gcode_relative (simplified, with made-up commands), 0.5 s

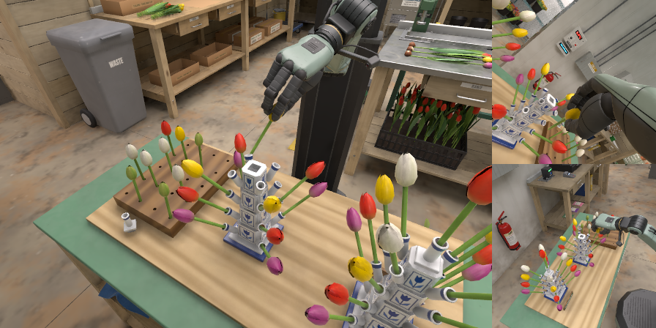R 533 -42 1136, 30 -41 -86, 89 -19 41, 20, tips 19 36 148, 31 74 150, 8 75 150, -13 50 71. Camera 1029 113 1431, -68 -32 -66, -41 91 -2

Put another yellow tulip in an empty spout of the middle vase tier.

G91 G1 X1.3 Y94.7 Z2.6 A-0.2 B-4.3 C-2.1 S5.0
